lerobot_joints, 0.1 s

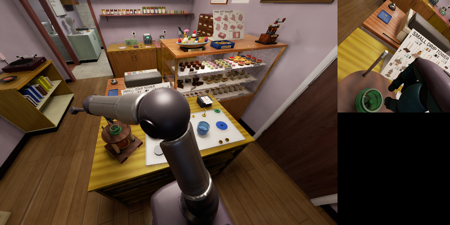R joints -39 24 1 87 -37 46 67, 539 309 288, 2 2 -100, 100 -9 2, 4, tips 15 32 124, 16 59 128, 6 44 71, -10 41 62, -21 40 56. Torso joints 705. Base. Camera 20 131 774, 68 -22 -70, -30 -95 0
{"j1.pos": -38.9, "j2.pos": 23.7, "j3.pos": 1.2, "j4.pos": 87.5, "j5.pos": -37.4, "j6.pos": 45.8, "j7.pos": 66.8, "grip.pos": 5, "thumb_x.pos": 14.8, "thumb_y.pos": 32.2, "thumb_z.pos": 124.2, "index_x.pos": 16.4, "index_y.pos": 59.4, "index_z.pos": 127.5, "middle_x.pos": 6.2, "middle_y.pos": 43.8, "middle_z.pos": 71.1, "ring_x.pos": -10.2, "ring_y.pos": 41.4, "ring_z.pos": 61.7, "little_x.pos": -21.4, "little_y.pos": 40.0, "little_z.pos": 56.2, "t1.pos": 705.0, "forward.pos": 0.0, "left.pos": 0.0, "turn_left.pos": 0.0}

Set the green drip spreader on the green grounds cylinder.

{"j1.pos": -35.9, "j2.pos": 19.4, "j3.pos": 0.8, "j4.pos": 85.2, "j5.pos": -33.9, "j6.pos": 51.2, "j7.pos": 63.2, "grip.pos": 21, "thumb_x.pos": 14.8, "thumb_y.pos": 23.4, "thumb_z.pos": 124.0, "index_x.pos": 14.4, "index_y.pos": 72.4, "index_z.pos": 126.5, "middle_x.pos": 6.1, "middle_y.pos": 43.8, "middle_z.pos": 73.7, "ring_x.pos": -10.2, "ring_y.pos": 39.4, "ring_z.pos": 64.7, "little_x.pos": -21.4, "little_y.pos": 40.0, "little_z.pos": 58.2, "t1.pos": 704.9, "forward.pos": 0.0, "left.pos": -0.2, "turn_left.pos": 0.0}
